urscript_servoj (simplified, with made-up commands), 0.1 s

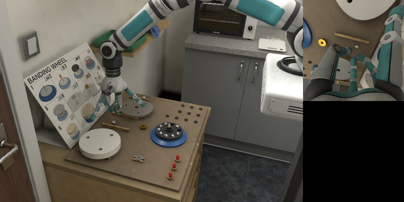R joints -7 61 71 8 51 41, 696 100 932, -6 10 -99, 77 -63 -11, 19, tips 0 -17 146, 108 -35 134, 11 15 146, -10 14 146, -109 -36 132. Torso joints 823. Base. Camera 231 990 1562, 28 -81 -51, -94 -34 2
servoj([-0.1135, 1.0643, 1.2443, 0.1336, 0.8839, 0.7200])
rq_move(224)
set_thumb([0.000, -0.017, 0.146])
set_index([0.108, -0.035, 0.134])
set_middle([0.011, 0.015, 0.146])
set_ring([-0.010, 0.014, 0.146])
set_little([-0.109, -0.036, 0.132])
set_torso([0.823])
set_base([0.000, 0.000, 0.0000])

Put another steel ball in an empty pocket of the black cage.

servoj([-0.0962, 1.0783, 1.2563, 0.2300, 0.8554, 0.6739])
rq_move(229)
set_thumb([0.000, -0.016, 0.145])
set_index([0.111, -0.036, 0.130])
set_middle([0.010, 0.014, 0.145])
set_ring([-0.009, 0.013, 0.145])
set_little([-0.110, -0.036, 0.131])
